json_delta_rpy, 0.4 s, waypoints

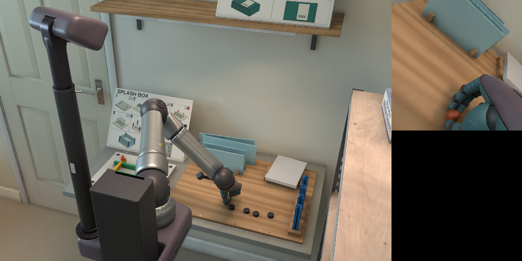R 480 -122 28, 0 0 -100, 100 0 0, 14, tips 15 33 124, 23 61 125, 7 62 125, -10 40 61, -21 39 55. Base. Camera -816 -474 1202, 80 30 -53, 35 -94 -1

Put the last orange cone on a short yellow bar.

{"arm": {"position": {"x": -0.7, "y": 1.9, "z": 6.0}, "rotation": {"roll": 0.1, "pitch": 0.0, "yaw": 0.5}, "grip": 0.00, "thumb": {"thumb_x": 0.7, "thumb_y": 6.7, "thumb_z": -2.1}, "index": {"index_x": -0.4, "index_y": -4.1, "index_z": -1.5}, "middle": {"middle_x": -0.2, "middle_y": -3.3, "middle_z": -1.5}, "ring": {"ring_x": -0.5, "ring_y": 0.5, "ring_z": -3.6}, "little": {"little_x": 0.0, "little_y": 1.0, "little_z": -2.0}}, "base": {"forward": -0.4, "left": -0.7, "turn_left": 0.0}}
